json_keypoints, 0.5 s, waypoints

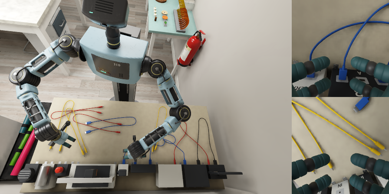R 497 -179 101, -1 0 -100, 22 98 0, 26, tips 19 -21 109, 19 21 109, -19 21 109, -19 -21 109. L 478 241 75, 1 1 -100, -31 95 1, 27, tips 19 21 109, 19 -22 109, -19 -22 109, -19 22 109. Base. Camera 549 212 984, -47 1 -88, -22 97 13
{"right": {"points": [497.6, -178.9, 221.4, 491.8, -201.5, 101.4, 502.0, -156.3, 101.4], "thumb": [18.6, -21.3, 109.3], "index": [18.6, 21.4, 108.9], "middle": [-18.6, 21.2, 109.1], "ring": [-18.6, -21.3, 109.2]}, "left": {"points": [476.2, 239.6, 194.8, 470.8, 263.3, 75.0, 485.2, 218.7, 74.7], "thumb": [18.6, 21.4, 108.9], "index": [18.6, -21.7, 108.8], "middle": [-18.6, -21.6, 109.0], "ring": [-18.6, 21.7, 108.9]}, "base": [0.0, 0.0, 0.000]}

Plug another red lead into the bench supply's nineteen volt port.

{"right": {"points": [498.2, -178.6, 221.0, 492.4, -201.4, 101.1, 502.7, -155.9, 101.0], "thumb": [18.6, -21.2, 109.4], "index": [18.6, 22.4, 108.4], "middle": [-18.6, 21.0, 109.0], "ring": [-18.6, -21.0, 109.0]}, "left": {"points": [422.1, 163.9, 203.5, 401.7, 177.7, 83.8, 440.2, 152.9, 83.1], "thumb": [18.6, 21.2, 108.9], "index": [18.6, -21.2, 108.8], "middle": [-18.6, -21.1, 108.8], "ring": [-18.6, 21.2, 109.0]}}
